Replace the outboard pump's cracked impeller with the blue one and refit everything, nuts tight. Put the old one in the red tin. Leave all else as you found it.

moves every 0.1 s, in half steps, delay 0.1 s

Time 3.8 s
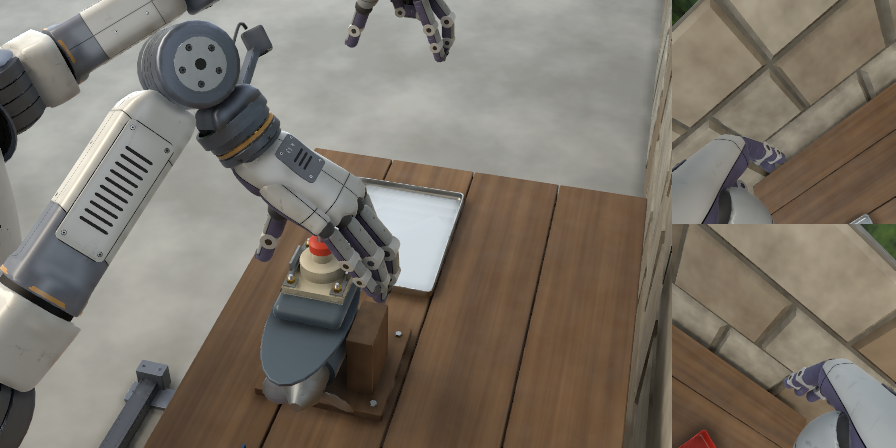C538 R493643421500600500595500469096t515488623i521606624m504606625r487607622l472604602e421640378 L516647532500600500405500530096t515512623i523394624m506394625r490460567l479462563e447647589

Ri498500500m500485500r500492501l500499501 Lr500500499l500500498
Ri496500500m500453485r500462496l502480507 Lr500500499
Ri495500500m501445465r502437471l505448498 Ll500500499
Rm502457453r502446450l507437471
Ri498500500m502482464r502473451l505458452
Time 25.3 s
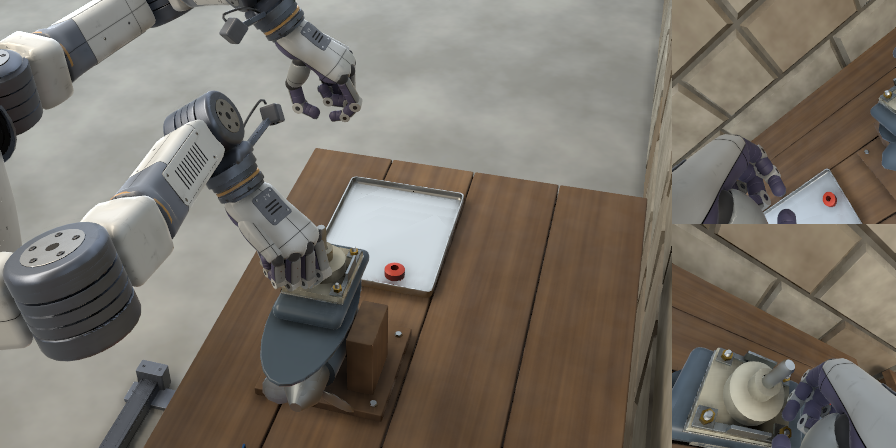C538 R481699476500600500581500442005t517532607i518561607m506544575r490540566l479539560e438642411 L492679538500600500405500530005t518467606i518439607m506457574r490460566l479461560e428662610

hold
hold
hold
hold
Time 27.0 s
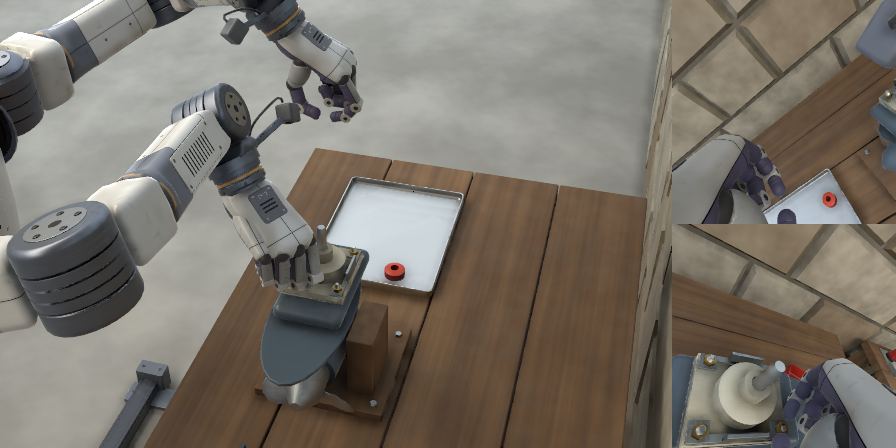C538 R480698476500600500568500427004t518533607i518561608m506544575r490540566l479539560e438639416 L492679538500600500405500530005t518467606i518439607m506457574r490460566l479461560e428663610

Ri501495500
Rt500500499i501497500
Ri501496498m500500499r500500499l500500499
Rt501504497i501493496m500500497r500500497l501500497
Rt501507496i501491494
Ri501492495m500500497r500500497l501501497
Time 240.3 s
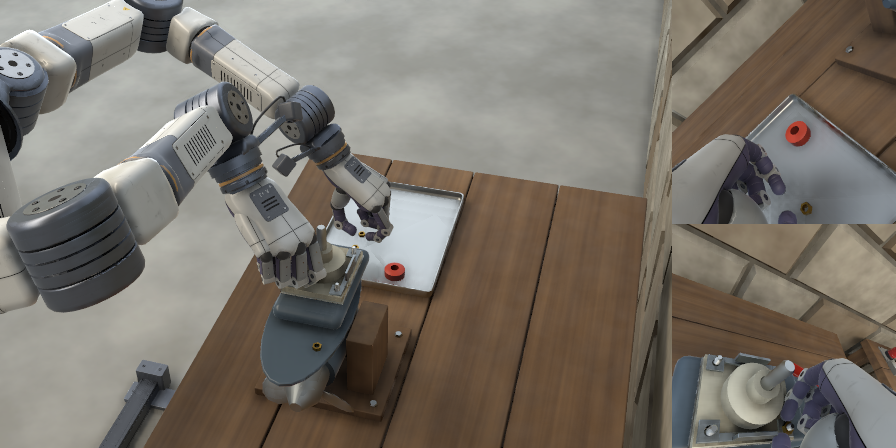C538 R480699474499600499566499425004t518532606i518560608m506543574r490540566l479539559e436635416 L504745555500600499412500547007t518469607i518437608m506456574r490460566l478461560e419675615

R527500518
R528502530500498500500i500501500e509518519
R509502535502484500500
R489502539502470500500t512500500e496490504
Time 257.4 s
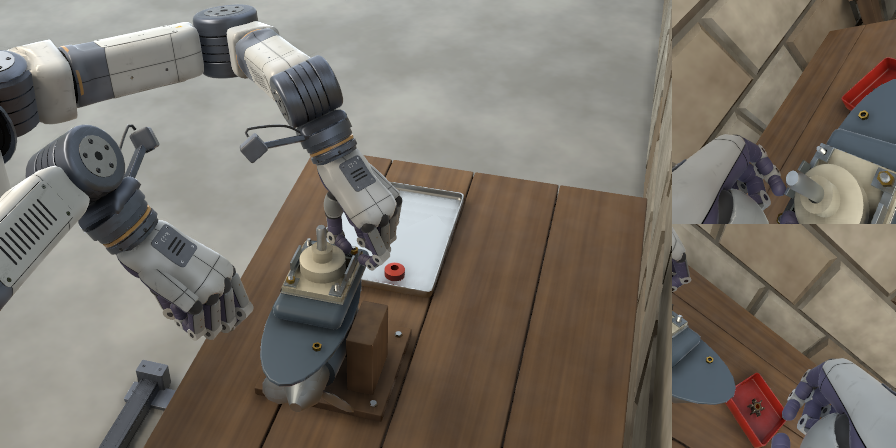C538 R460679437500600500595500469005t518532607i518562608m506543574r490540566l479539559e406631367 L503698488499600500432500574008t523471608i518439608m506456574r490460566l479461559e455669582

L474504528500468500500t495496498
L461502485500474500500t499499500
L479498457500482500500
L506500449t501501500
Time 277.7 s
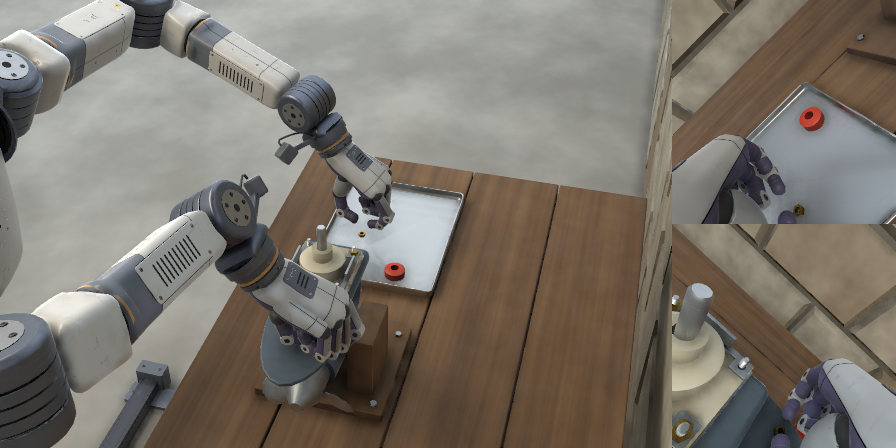C538 R489707456500600500598500481006t518532606i518563608m506543574r490540566l479539559e429644386 L505745562500600500412500547007t518469606i518437608m506456574r490460566l479461559e417674616

hold
hold
Rt500505500i501494500
hold
hold
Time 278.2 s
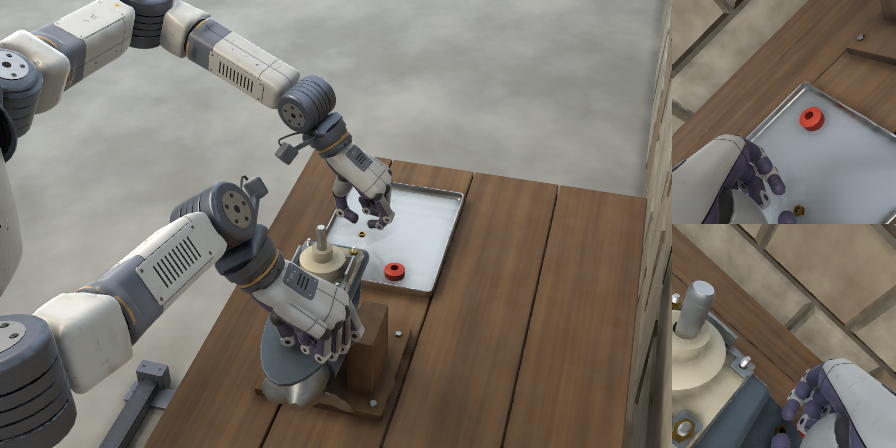C538 R489707456500600500598500481003t518534607i518560609m506543574r490540566l479539559e429644386 L505745562500600500412500547007t518469606i518437608m506456574r490460566l479461559e417674616

Ri501494500
Ri500497500
Rt500498499i500498498
Rt500502497i500497497m500500497r500501498l500500498
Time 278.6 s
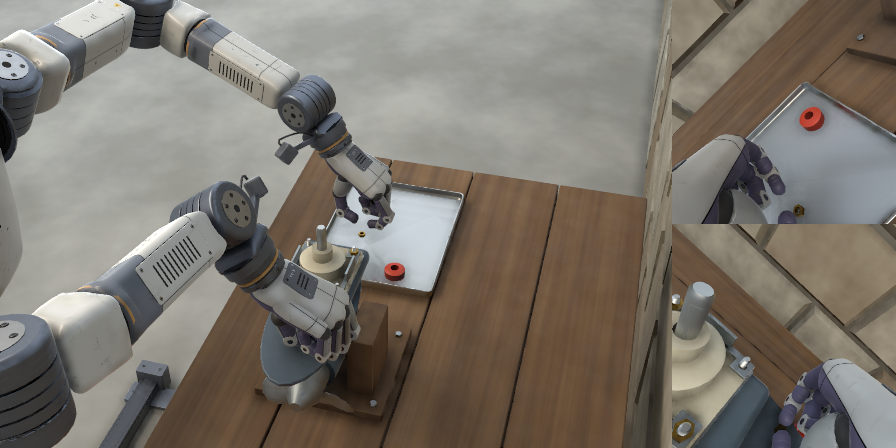C538 R489707456500600500598500481000t517535607i519555609m506543574r490540566l479539559e429644386 L505745562500600500412500547007t518469606i518437608m506456574r490460566l479461559e417674616

Rt501504497i501496497r500500497
Rm500500497l501500497
Rt501506498i501495498m500500497r500500497
Rm500500497r500500497l501500498
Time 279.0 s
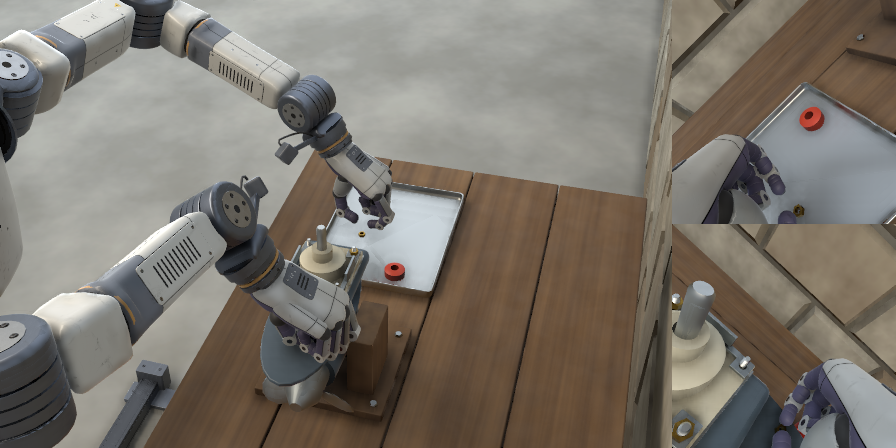C538 R489707456500600500598500481000t518535606i519555608m506544571r490540563l479539557e429644386 L505745562500600500412500547007t518469606i518437608m506456574r490460566l479461559e417674616

Rt500506497m500500497r500500497l500500498
Rm500500497r500500497l500500498
R500496500
R500492500i501494497m500500497r500501497l500501498
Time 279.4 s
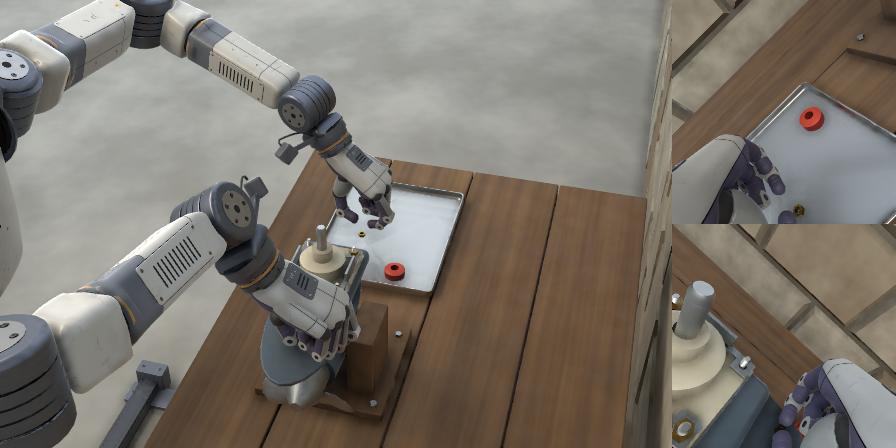C538 R489707456500600500598500481000t518535606i519555608m506544567r490540559l479539554e429644386 L505745562500600500412500547007t518469606i518437608m506456574r490460566l479461559e417674616

R500486500
R500480500m500500497l500501498
R502470506500496500500
R507456514500492500500m500501498r499501499l500501499
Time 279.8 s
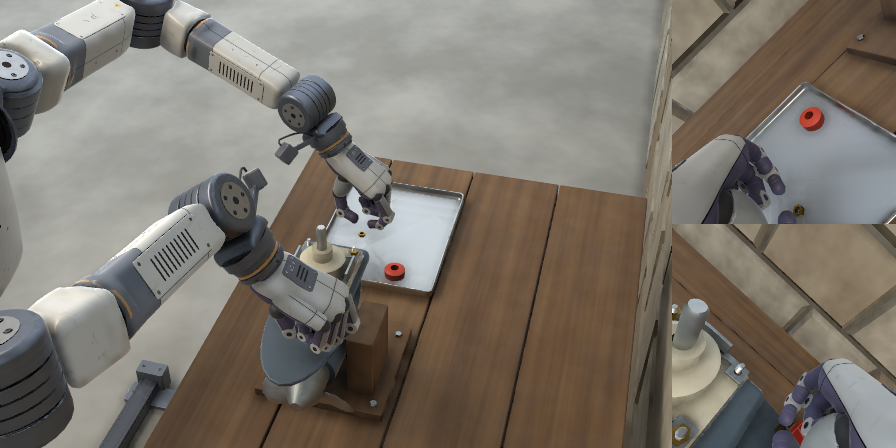C538 R489703456500600500598500482000t518535606i519555609m506544564r490541557l479540552e428642386 L505745562500600500412500547007t518469606i518437608m506456574r490460566l479461559e417674616

R514446529500488500500
R522442549500484500500
R526456560500482500500m500501500r500502499l500501499
R526482560500486500500
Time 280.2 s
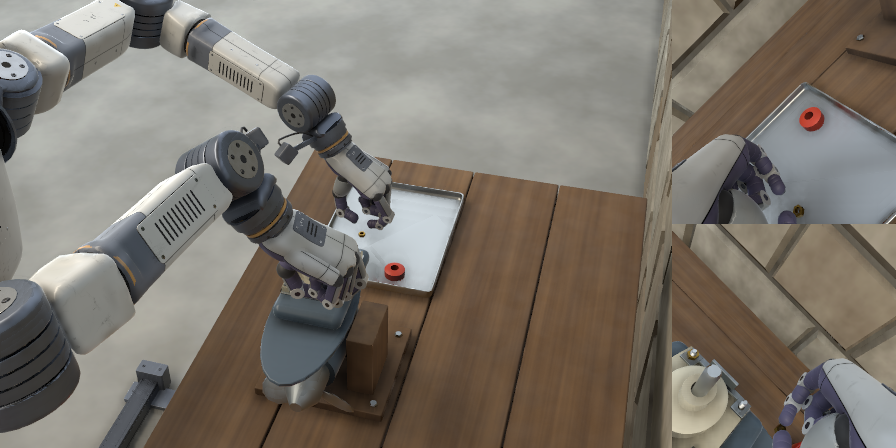C538 R493691466500600500600500493000t518535606i519555609m506545563r490542556l478542551e430638393 L505745562500600500412500547007t518469606i518437608m506456574r490460566l479461559e417674616

R517506545500492500500
R508518522500496500500
R502518502
R500514496
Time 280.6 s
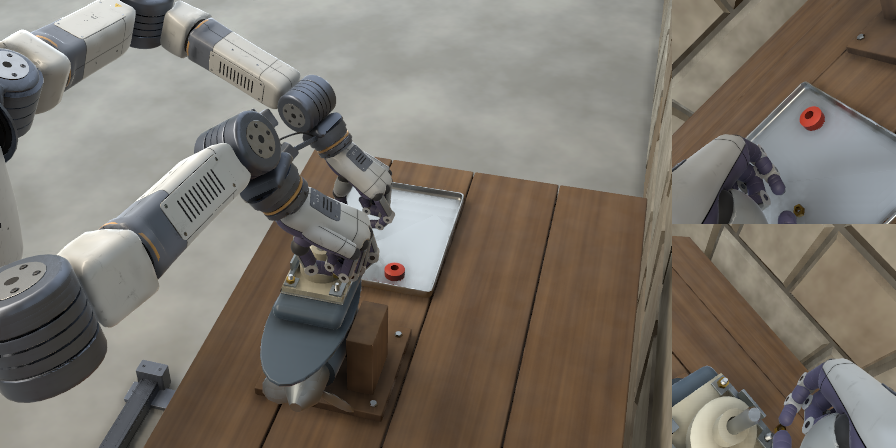C538 R496694472500600500600500497000t518535606i519555609m506545563r490543556l478542551e433639398 L505745562500600500412500547007t518469606i518437608m506456574r490460566l479461559e417674616

R500510498
hold
hold
hold
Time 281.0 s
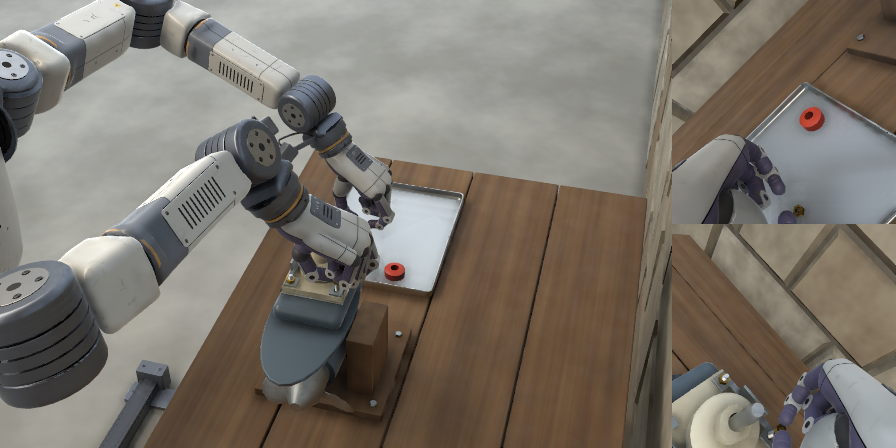C538 R496695471500600500600500497000t518535606i519555609m506545563r490543556l478542551e433640397 L505745562500600500412500547007t518469606i518437608m506456574r490460566l479461559e417674616

hold
R498500502
R496502502
R498506502
R500508500
hold
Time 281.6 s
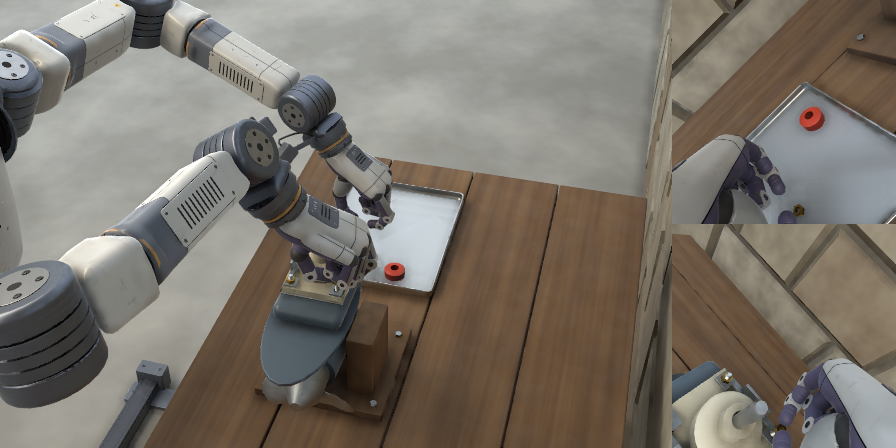C538 R495696472500600500600500497000t518535606i519555609m506545563r490543556l478542551e433641397 L505745562500600500412500547007t518469606i518437608m506456574r490460566l479461559e417674616

hold
hold
R500504500
R500506500
hold
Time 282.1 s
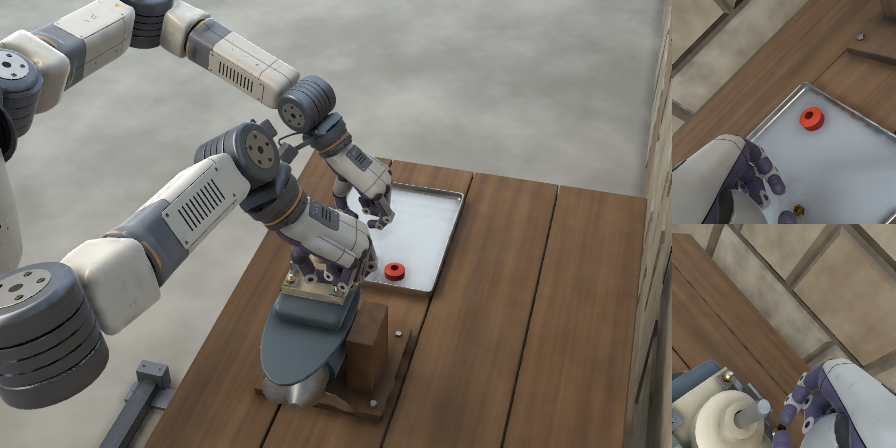C538 R495697472500600500600500497000t518535606i519555609m506545563r490543556l478542551e433641397 L505745562500600500412500547007t518469606i518437608m506456574r490460566l479461559e417674616

hold
hold
Rt500503499i500497498
Rt500499500i500499500
Rt500498500i500502500
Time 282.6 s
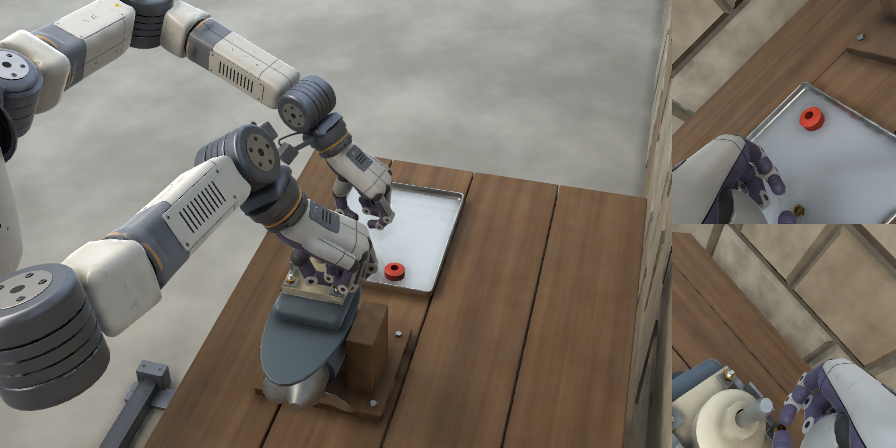C538 R495697472500600500600500497000t518535606i519555609m506545563r490543556l478542551e433641397 L505745562500600500412500547007t518469606i518437608m506456574r490460566l479461559e417674616

Rt500495501i500505500
Rt500497500i500506500m500500501
Rt500499500i499505500m500499505r500499502l500499501
Ri499502499m500500506r500498506l501498505
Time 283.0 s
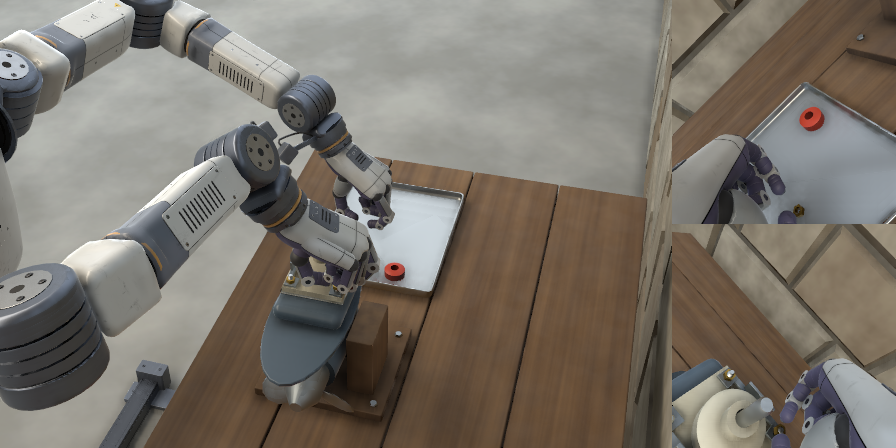C538 R495697472500600500600500497006t518531607i519560609m506545563r490543556l478542551e433641397 L505745562500600500412500547007t518469606i518437608m506456574r490460566l479461559e417674616

Rt500501500m500500506r500498504l500498504
Rm500500505r500497504l501498506
Rm500499504r500498504
R500504500500498500500m500499504l501499504
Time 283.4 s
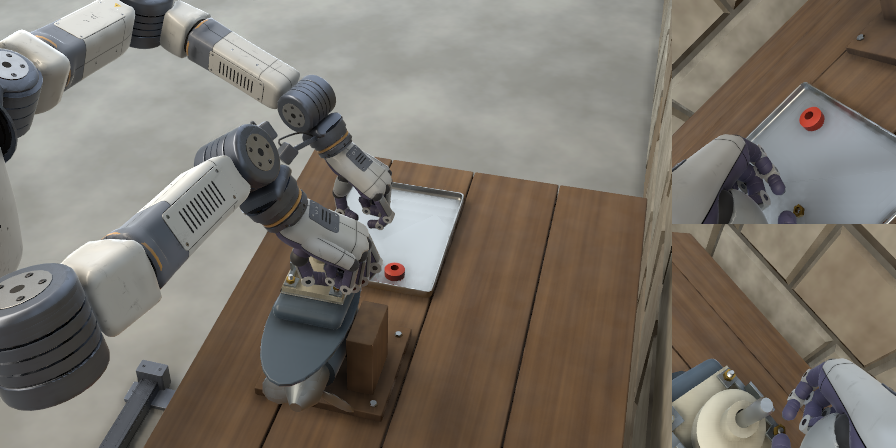C538 R495697472500600500600500497006t518532606i518562608m506545571r490540561l478539556e433641397 L505745562500600500412500547007t518469606i518437608m506456574r490460566l479461559e417674616

R500508500500494500500
R494510506500494500500r500501502
R481506517
R478502508500498500500
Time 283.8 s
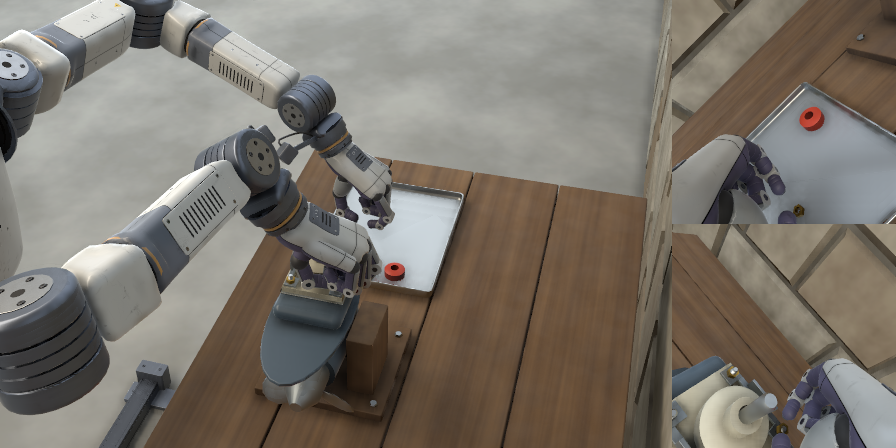C538 R494699473500600500600500500005t518532607i518562608m507544574r490540565l479539559e434642397 L505745562500600500412500547007t518469606i518437608m506456574r490460566l479461559e417674616

R488498473
R509498457
R531500462i500496499
R534500498
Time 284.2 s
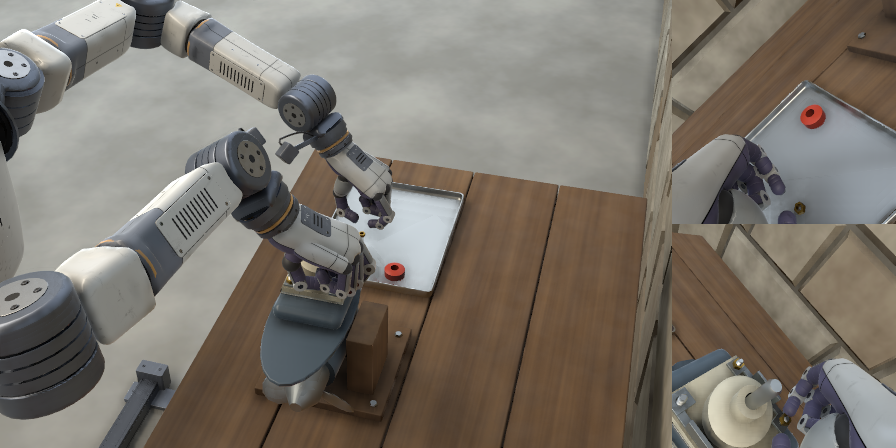C538 R494699469500600499600500501006t518532607i518563608m506544574r490540566l479539559e432642394 L505745563500600500412500547007t518469606i518437608m506456574r490460566l479461559e417674616

R521502541
R496502550
R467502536
R461502511t509502500
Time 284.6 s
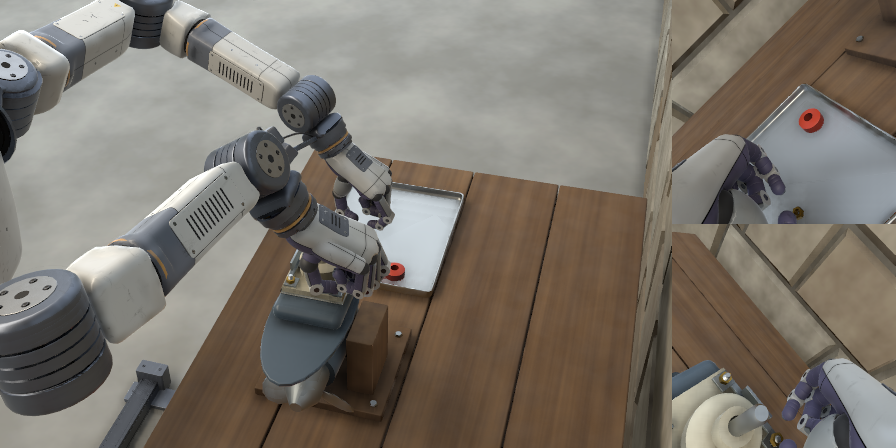C538 R496698473500600500600500500006t510531607i518561608m506544574r490540566l479539559e434642398 L505745562500600500412500547007t518469606i518437608m506456574r490460566l479461559e417674616

R480500467t505501500
R505500456t501500500
R531502458
R533500492
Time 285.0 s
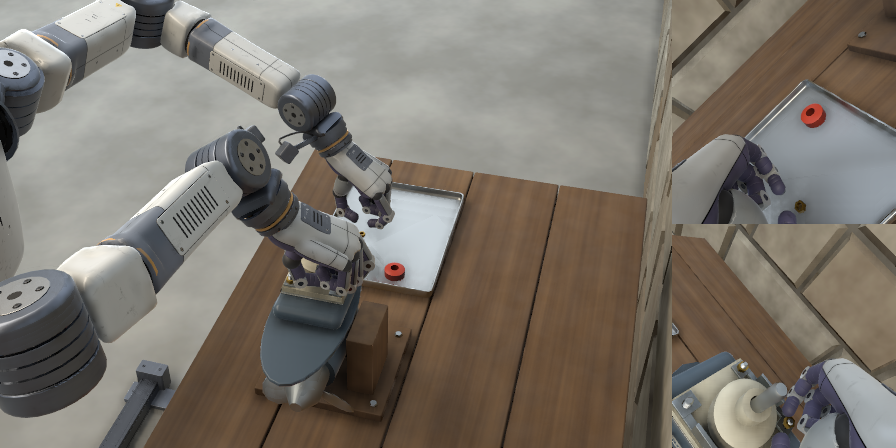C538 R494699470500600499600500501005t518533607i518562608m506544574r490540566l479539559e432643394 L505745563500600499412500547007t518469606i518437608m506456574r490460566l479461559e417674616

R519500539
R496500552498510500500
R471500540500524500500t505501500
R461502515502530500500t509501500
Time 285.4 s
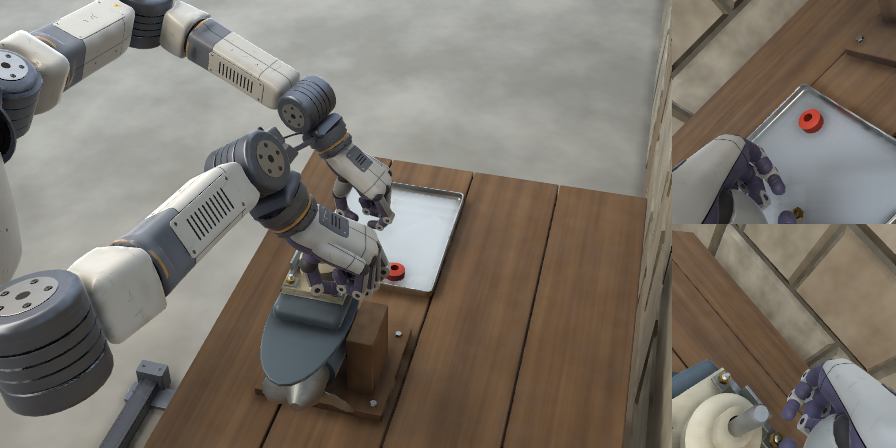C538 R497698472500600499600500495006t508532607i518561608m506544574r490540566l479539559e435642400 L505745562500600500412500547007t518469606i518437608m506456574r490460566l479461559e417674616

R474500472498528498500t506501500
R495500456500518500500t503500500
R523502452t504499500
R532502470498508500500
